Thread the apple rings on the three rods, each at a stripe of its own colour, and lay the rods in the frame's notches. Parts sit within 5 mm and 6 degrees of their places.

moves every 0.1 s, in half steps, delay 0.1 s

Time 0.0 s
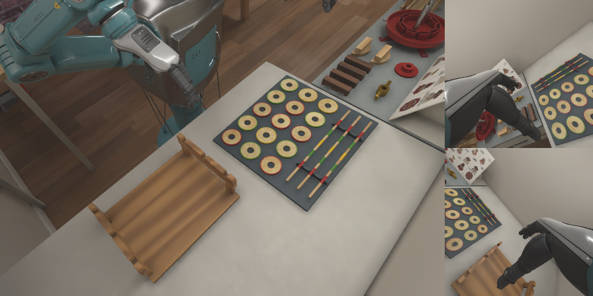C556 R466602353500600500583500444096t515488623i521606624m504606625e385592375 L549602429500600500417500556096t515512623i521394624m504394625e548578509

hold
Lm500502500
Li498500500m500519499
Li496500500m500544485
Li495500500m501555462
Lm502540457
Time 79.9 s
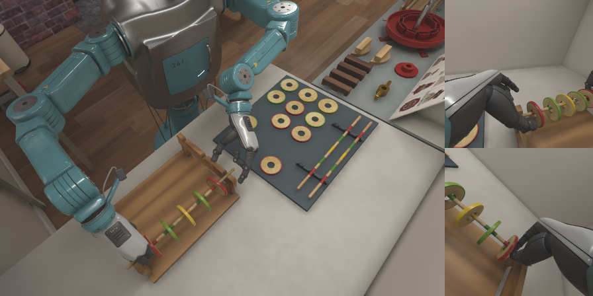C556 R444663289500600500570500429000t515537624i516556625m506544567e379622358 L495652336450571450429500570052t515499625i515408625m506456575e537622440

R526500523 L593488546517500484500e549470542
R521500520502500500500 L593498546517500484500e545478541
R514500515 L591506546517500484500e543486543
R508500508 L591514546517500484500e541492544
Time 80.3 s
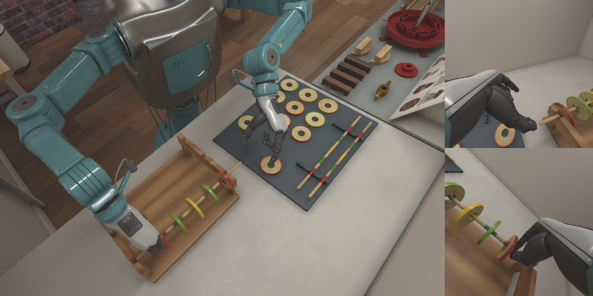C556 R449663293500600500570500429000t515537624i516556625m506544567e379622359 L515650346460582459429500570052t515499625i515408625m506456574e547615448

L593518546517500484500e536494541
R500500500 L593518546517500484500e532492538
R495500497 L591518546517500484500e530494538
R489500490 L591518544517500486500e528500539
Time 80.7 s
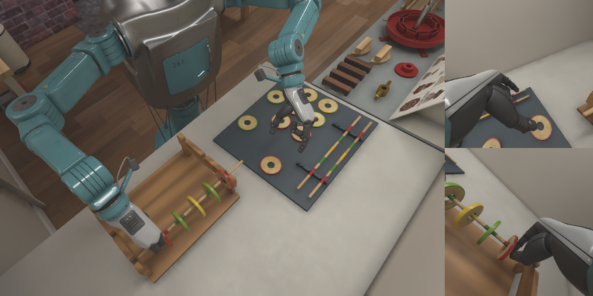C556 R449663294500600500570500429000t515537624i516556625m506544567e379622359 L535654356470590469429500570052t515499625i515408625m506456574e555614457

R484500483 L591520544517500486500e525502537
R478500478 L591518546517500484500e522500534
R474500475 L591518546517500484500e520500532
R476500477 L591518544515500484500e518498531
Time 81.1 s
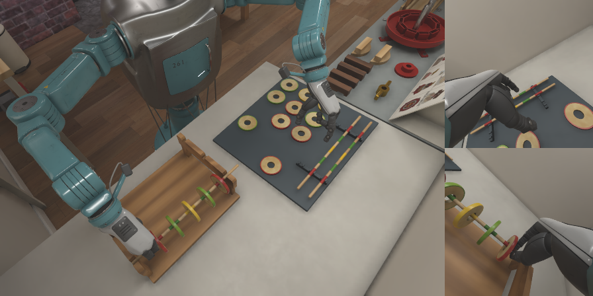C556 R446663290500600500570500429000t515537624i516556625m506544567e379623358 L555658367480596481429500570052t515499625i515408625m506456574e561614465

R486500485 L591518544515500484500e515500527
L593518546517498484500e512502526
L591522546517498484500e511504522
L588526543515500484500e511506520
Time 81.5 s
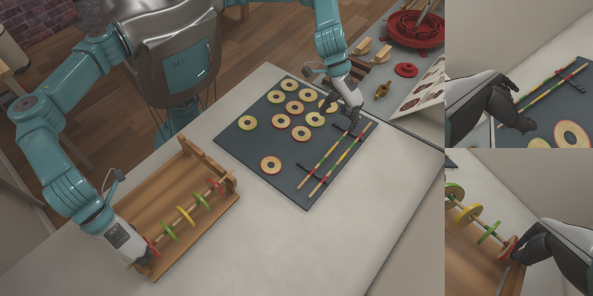C556 R443663288500600500570500429000t515537624i516556625m506544567e380622358 L575662377492599492429500570052t515499625i515408625m506456574e564614471

L581530538510500489500
L570534535506500492500
L554534528505500495500
L535524518503500497500
